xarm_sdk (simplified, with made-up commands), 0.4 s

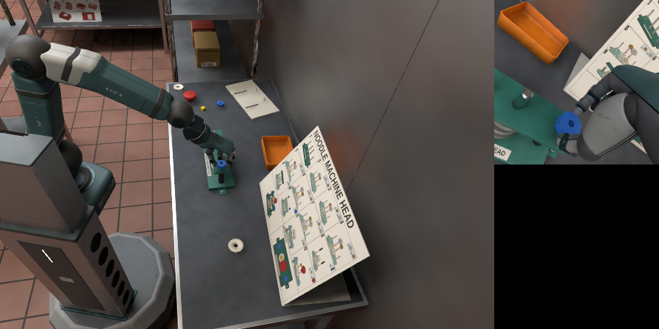R 157 -476 110, 0 0 -100, 17 -99 0, 14, tips 16 27 124, 15 68 125, 6 45 63. Base. Camera -544 -612 883, 68 5 -73, 15 -99 7
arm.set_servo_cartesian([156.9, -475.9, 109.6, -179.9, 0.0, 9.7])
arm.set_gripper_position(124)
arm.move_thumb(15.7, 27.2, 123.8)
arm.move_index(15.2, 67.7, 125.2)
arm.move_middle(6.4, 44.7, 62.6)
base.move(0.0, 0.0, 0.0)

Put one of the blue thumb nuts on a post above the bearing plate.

arm.set_servo_cartesian([157.2, -475.7, 105.0, -179.9, 0.1, 9.6])
arm.set_gripper_position(3)
arm.move_thumb(16.2, 35.5, 121.9)
arm.move_index(16.5, 58.2, 123.1)
arm.move_middle(6.4, 44.7, 62.5)
